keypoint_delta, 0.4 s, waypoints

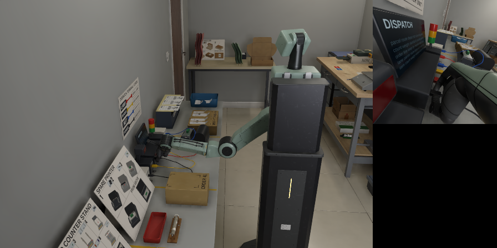R -212 1027 1797, -38 92 13, 22 -4 97, 0, tips 19 41 128, 24 68 131, 8 54 76, -13 52 67. Base. Camera 1059, -1 40 92, 100 3 0

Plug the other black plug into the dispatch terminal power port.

R502501499499501494502501503t500499500i500501500m500499500r500499501 B500500500
